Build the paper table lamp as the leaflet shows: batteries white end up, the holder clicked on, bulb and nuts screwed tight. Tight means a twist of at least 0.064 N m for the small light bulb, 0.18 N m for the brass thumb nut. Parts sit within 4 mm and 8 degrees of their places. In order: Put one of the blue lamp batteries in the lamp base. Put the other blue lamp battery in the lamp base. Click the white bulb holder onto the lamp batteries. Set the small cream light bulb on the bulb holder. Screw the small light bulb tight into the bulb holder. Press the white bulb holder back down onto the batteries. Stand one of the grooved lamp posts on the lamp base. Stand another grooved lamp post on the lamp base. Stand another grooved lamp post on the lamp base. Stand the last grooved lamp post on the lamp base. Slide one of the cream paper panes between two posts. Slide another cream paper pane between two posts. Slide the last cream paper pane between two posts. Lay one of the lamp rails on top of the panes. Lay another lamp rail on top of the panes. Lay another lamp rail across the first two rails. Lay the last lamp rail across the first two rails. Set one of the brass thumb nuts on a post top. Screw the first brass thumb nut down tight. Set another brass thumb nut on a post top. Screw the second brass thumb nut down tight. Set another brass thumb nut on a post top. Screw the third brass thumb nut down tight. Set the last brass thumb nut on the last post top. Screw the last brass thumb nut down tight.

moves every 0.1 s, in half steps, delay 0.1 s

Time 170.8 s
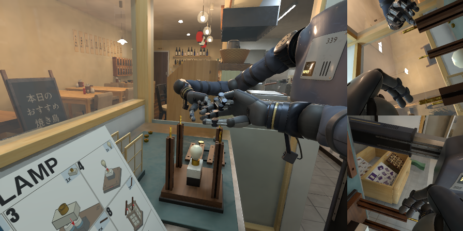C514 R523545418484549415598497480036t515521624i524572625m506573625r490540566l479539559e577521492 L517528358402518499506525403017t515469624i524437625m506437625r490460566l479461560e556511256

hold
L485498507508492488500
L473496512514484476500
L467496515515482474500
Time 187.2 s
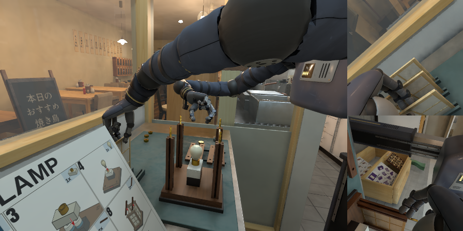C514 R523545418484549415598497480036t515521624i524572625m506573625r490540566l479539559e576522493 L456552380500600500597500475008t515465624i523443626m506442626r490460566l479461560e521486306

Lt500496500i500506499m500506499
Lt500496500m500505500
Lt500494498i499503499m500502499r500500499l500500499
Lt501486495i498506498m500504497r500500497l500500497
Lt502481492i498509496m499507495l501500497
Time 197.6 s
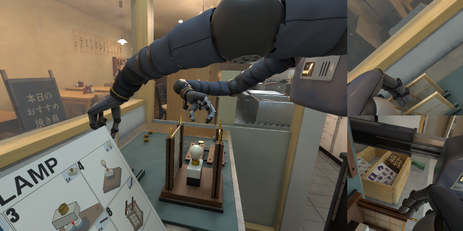C514 R523545418484549415598497480036t515521624i524572625m506573625r490540566l479539559e576521493 L445551383500600500597500476016t515468624i524437626m507437625r490460566l479461559e520485316

L500500500
Lr500500499
Lt500496500i500504500m500503500
Lt500495500m500504500
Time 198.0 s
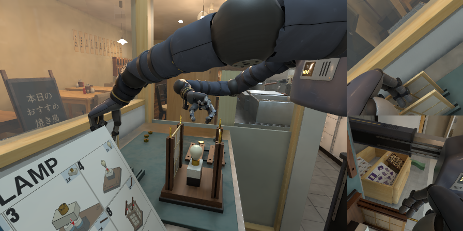C514 R523545418484549414598497480036t515521624i524572625m506573625r490540566l479539559e576521493 L445552383500600500597500476017t515469624i524437625m506437625r490460566l479461559e520486316

Lt500495500i500505500m500504500
Lt500495500i500505500m500504500
Lt500495500i500505500m500504500
Lt500495500i500505500m500504500
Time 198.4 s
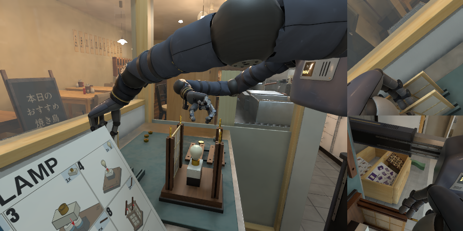C514 R523545418484549414598497480036t515521624i524572625m506573625r490540566l479539559e576521493 L445552383500600500597500476006t515464625i524443625m506442625r490460566l479461559e520486316

Li500504500m500504500
Lt500500499i500500499m500505500
Lt500493498i499503499m500501499
Lt501485495i498506498m500503498r500499498l500500498
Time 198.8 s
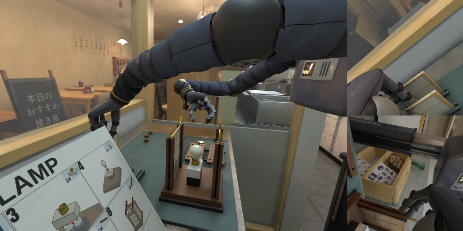C514 R523545418484549414598497480036t515521624i524572625m506573625r490540566l479539559e576521493 L445552383500600500597500476002t515462625i524446626m506446626r490460566l479461559e520486316

Lt502479492i498509497m499506496r500500497
Lt502480492i498511496m499508496r500500497l501500497
L500498500r500500497
L500484500r500500497l501499498
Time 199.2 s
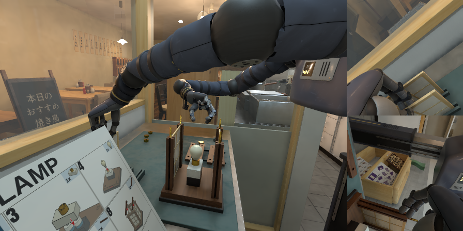C514 R523545418484549414598497480036t515521624i524572625m506573625r490540566l479539559e576521493 L445552383500600500597500476000t515459624i524446626m506445625r490460563l479461557e520486316

L500470500r500500497l500500498
L502460499e500470491
L502458499m500508496r500500497l500500498
L500474500
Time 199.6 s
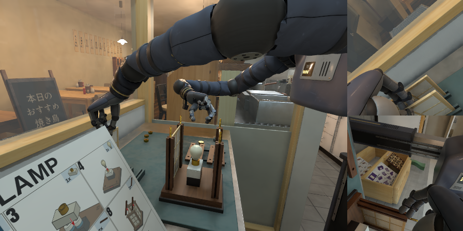C514 R523545418484549414598497480036t515521624i524572625m506573625r490540566l479539559e576521493 L445546383499600500597501476000t515460624i524446626m506445625r490460560l479461554e520483315

L500492500
Lr499499498l500499499
hold
L504496500500502500500
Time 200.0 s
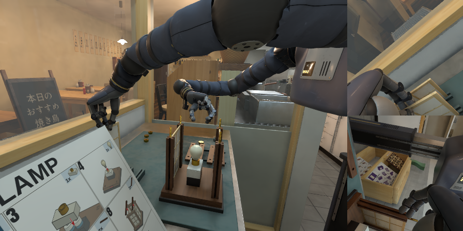C514 R523545418484549414598497480036t515521624i524572625m506573625r490540566l479539559e576521492 L445543383500600500597500476000t515460624i524447626m506445625r490460558l479460553e520481315

L516476502500510500500r500498499l500499499
L532454503501520502500
L545434504503528501500
L554424504502534499500
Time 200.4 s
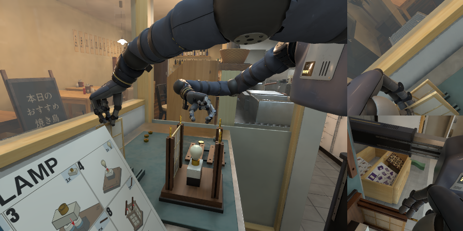C514 R523545418484549414598497480036t515521624i524572625m506573625r490540566l479539559e576521492 L449538383499600500595501468000t515460624i524447626m506445625r490458556l478459551e520478311

L557418505500536500500e509454457
L558418507500536500500
L556416508502536499500
L556416508502536499500
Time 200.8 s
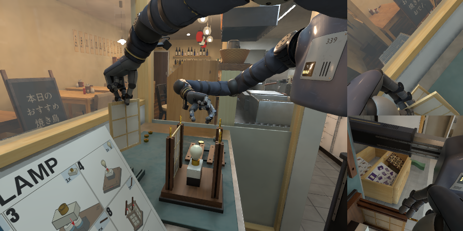C514 R523545418484549414598497480036t515521624i524572625m506573625r490540566l479539559e576521492 L461521385498600501583502445000t515460624i524447626m506445625r490458556l478459551e522469300

L557420505502536499500
L558426507502536499500
L558436507499534498500
L558446507499534498500e508482488
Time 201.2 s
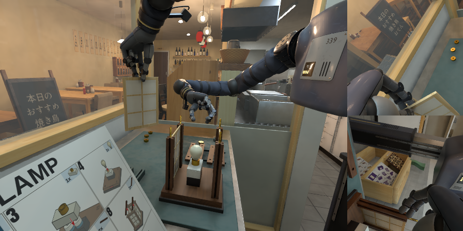C514 R523545418484549414598497480036t515521624i524572625m506573625r490540566l479539559e576521493 L474503386498600503565503424000t515460624i524447626m506445625r490458556l478459551e524464294

L558460507502536499500t503481493m499509495e507488486
L560468506502536499500
L560476506500536500500
L560484506499534498500
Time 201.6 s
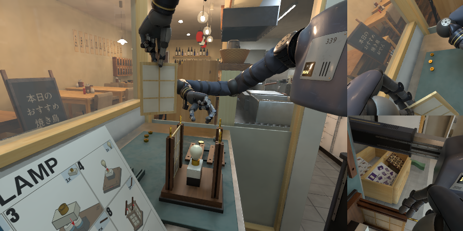C514 R523545418484549414598497480036t515521624i524572625m506573625r490540566l479539559e576521493 L487493388499600504543504410000t515460625i524447626m506445625r490458556l478459551e526461291

L560492506501534497500
L560496506502536499500
L562498505500536500500
L562498507500534500500e499502503
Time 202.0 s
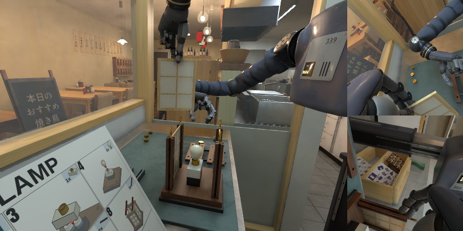C514 R523545418484549414598497480036t515521624i524572625m506573625r490540566l479539559e576521493 L500491389500600504517504402000t515460625i524447626m506445625r490458556l478459551e526464290

L562500507499534498500
L560504506499534498500
L546516506500528500500
L530526504500518500500
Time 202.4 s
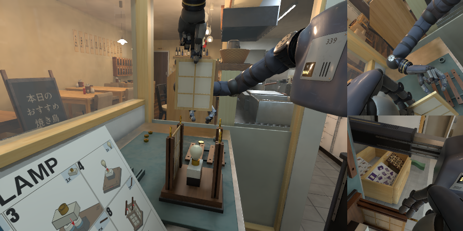C514 R523545418484549414598497480036t515521624i524572625m506573625r490540566l479539559e576521493 L514491391501600503490503401000t515460625i524447626m506445625r490458556l478459551e525465291

L516520502501510497500
hold
L500500500500500500500
hold
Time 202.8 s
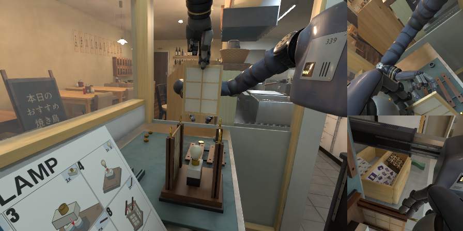C514 R523545418484549415598497480036t515521624i524572625m506573625r490540566l479539559e576521493 L518495391502600504481504402000t515460625i524447626m506445625r490458556l478459551e524469292

L502502499
L500514500
L501528502t504481492i497511495
L501536502
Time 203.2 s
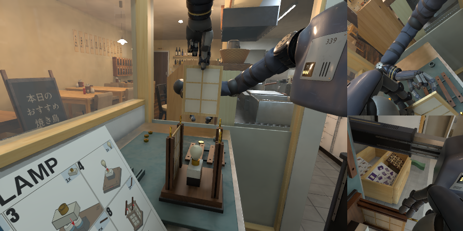C514 R523545418484549414598497480036t515521624i524572625m506573625r490540566l479539559e576521493 L518496391502600504482504402000t515460625i524447626m506445625r490458556l478459551e524469291

L500534500
L499518498
hold
L500500500
